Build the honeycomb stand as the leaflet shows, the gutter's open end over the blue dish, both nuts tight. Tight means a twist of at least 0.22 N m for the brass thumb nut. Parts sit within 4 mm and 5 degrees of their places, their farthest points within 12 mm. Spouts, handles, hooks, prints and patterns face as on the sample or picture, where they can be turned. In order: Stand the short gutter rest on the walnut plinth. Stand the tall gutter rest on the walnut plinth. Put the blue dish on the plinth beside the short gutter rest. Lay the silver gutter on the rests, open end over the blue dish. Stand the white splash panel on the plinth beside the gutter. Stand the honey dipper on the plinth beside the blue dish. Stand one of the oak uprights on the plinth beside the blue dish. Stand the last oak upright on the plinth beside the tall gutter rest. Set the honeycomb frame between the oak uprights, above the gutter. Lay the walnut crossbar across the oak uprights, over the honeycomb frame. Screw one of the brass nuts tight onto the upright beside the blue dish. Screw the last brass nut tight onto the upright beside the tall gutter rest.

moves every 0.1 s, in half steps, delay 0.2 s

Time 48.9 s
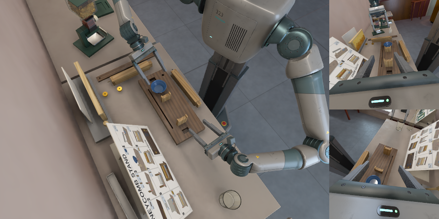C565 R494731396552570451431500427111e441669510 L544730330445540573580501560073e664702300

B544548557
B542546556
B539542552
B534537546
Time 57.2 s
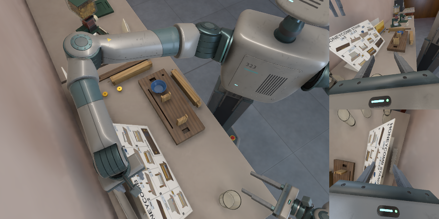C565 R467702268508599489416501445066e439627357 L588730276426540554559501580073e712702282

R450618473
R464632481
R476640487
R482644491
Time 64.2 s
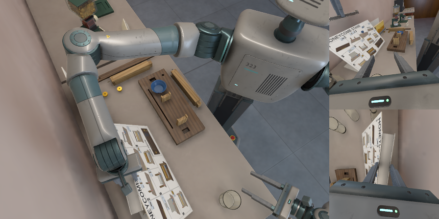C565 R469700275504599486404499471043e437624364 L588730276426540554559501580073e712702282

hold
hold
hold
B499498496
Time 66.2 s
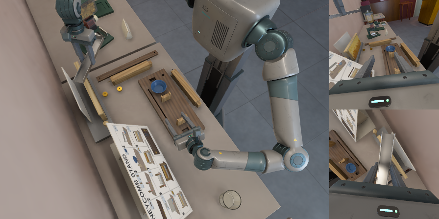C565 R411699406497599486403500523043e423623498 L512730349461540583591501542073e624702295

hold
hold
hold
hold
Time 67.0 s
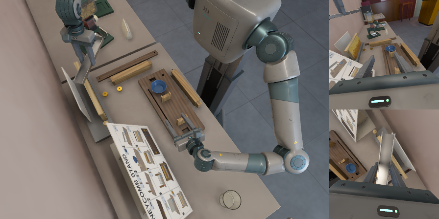C565 R411699405497599487403500523043e423623498 L513730348461540583591501542073e624702294

hold
hold
R505500502500496500500 L497490497
R511504500500490500500 L490482491
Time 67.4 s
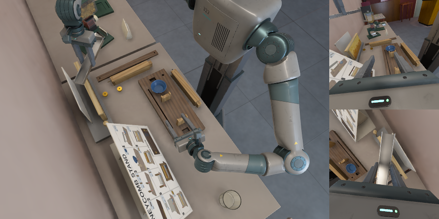C565 R411699405497599487403500523043e423623498 L513730348461540583591501542073e625702294

R521510499500480500500 L478464480
R529514498501472497500 L467446472
R539520497501462497500 L454428461
R544524497501456497500 L446416455
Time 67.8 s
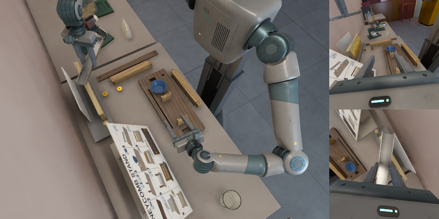C565 R413700404498599487401500515043e423624498 L510725345461540583591501542073e622701293

R548526498501450497500 L445416454
R550528497501448497500 L450422456
R551528499501448497500 L461438467
R551528499501448497500e495508479 L475456477
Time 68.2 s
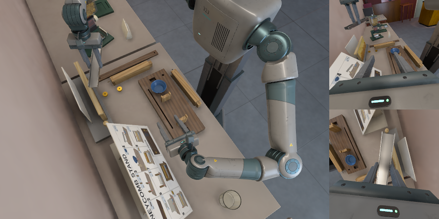C565 R420705404503599488401502489043e422627497 L501713338461540583591500542073e612697289

R551526499501448497500 L488474489
R551526499504450499500
R551526499504450499500 L500494500
R551528499504448499500
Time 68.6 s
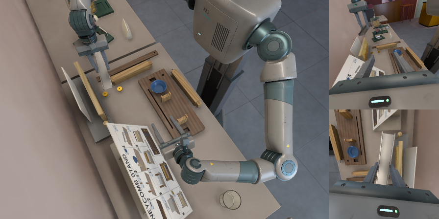C565 R428709403507599490408503461043e421628494 L498707335461540583591501542073e608695288

R548528498502448499500
R548528498502448499500
R549528500502448499500
R549528500502450499500
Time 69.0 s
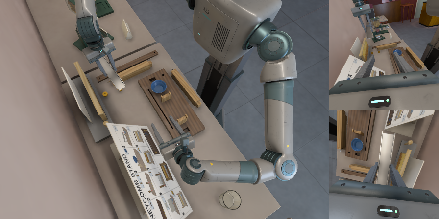C565 R435714402510599494423504436043e420630490 L497707335461540583591501542073e608695288

R549528500502450499500e495510462
R549528500502450499500e497506455
R549528500504448499500
R547528500504448501500
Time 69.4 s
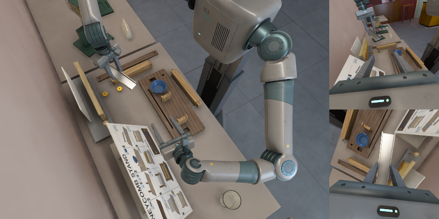C565 R443719402511599499444505417043e419632484 L497707335461540583591501542073e608695288

R546528499503448501500
R547528500503448501500
R547528500503448501500
R547528500503448501500
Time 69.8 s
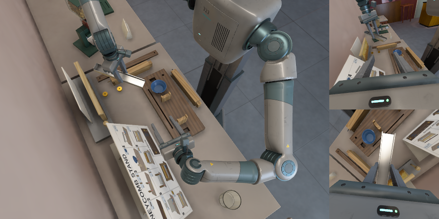C565 R450724402510599504470507405043e418634477 L497707335461540583591501542073e608695288

R546526499503448501500
R544526499503450501500e501510449
R544528499503450501500e502510446
R544528499501450502500e505512443
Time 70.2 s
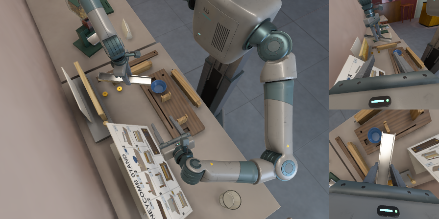C565 R457729401508599508499508400043e418636470 L497707335461540583591501542073e608695288

R544528499501448502500e505514447
R546528499501448502500e506518445
R546528499503448501500e507520442
R544528497503448501500e507514442
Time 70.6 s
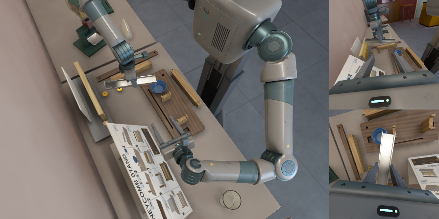C565 R464734401504599511527509404043e419638461 L498707335461540583591501542073e608696288

R544528497501448502500
R544528497501450502500
R546528499501450502500
R544528499501450502500
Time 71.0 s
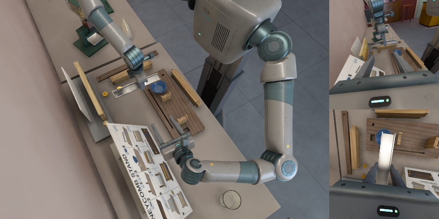C565 R471739400500599512553511416043e420640452 L498707335461540583591501542073e608695288

R544528497499448503500
R544528497499448503500
R544528497499448503500
R544528497499448504500
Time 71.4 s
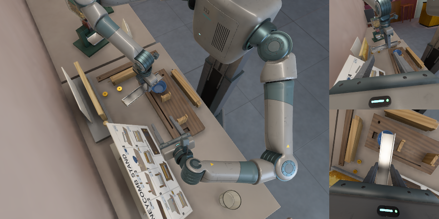C565 R478743399495599512574511434043e422644443 L498707335461540583591501542073e608695288

R543528495499448504500e524514436
R545528497499448503500
R545526497499450503500
R545528497499450503500
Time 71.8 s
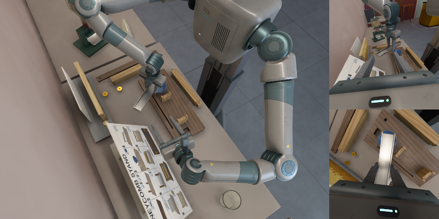C565 R485748398490599509590513458043e426647433 L498707335461540583591501542073e608695288

R543528495499450503500
R543528495499448503500
R545528497499448503500
R545528497498448501500
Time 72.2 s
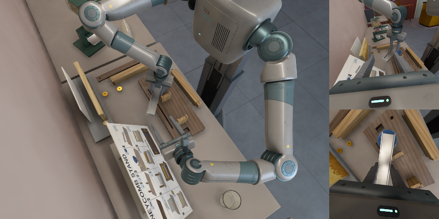C565 R492753397486599506598514485043e431651423 L498707335461540583591501542073e608695288

R545528497498448501500
R545528495498448501500
R545528495496448501500
R545528495496450501500
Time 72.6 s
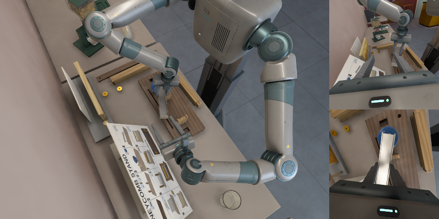C565 R499758396485599501598515514043e436655415 L498707335461540583591501542073e608695288

R543524495496454501500
R539522497498458501500
R531516498498468501500
R521512499498476501500
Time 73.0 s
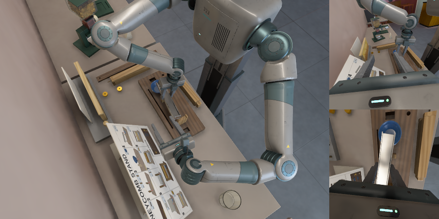C565 R506762394484599495591516539043e442658408 L498707335461540583591501542073e608695288

hold
R505502502
hold
R501498504
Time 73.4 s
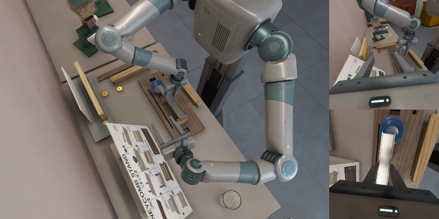C565 R508764394485599493586517548043e444659406 L498707335461540583591501542073e607695288

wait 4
R499498504 L499498504
hold
hold
R499502503 L499498504
R499506503
R499510503
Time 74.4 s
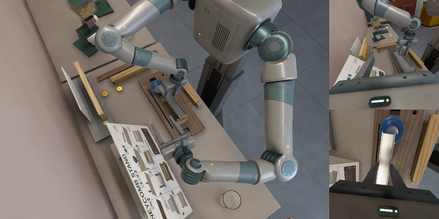C565 R508764394485599493586517548043e444660405 L497707335461540583591501542073e607695288

R501512504
R501514504
R504510505
R506508506e506502494
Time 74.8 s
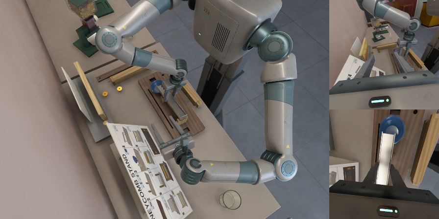C565 R508766394485599493586517548043e444661406 L497707335461540583591501542073e607695288

R506504506504500494500e495492504
R504504505510498486500
R501506504514498478500
R499506503514498474500
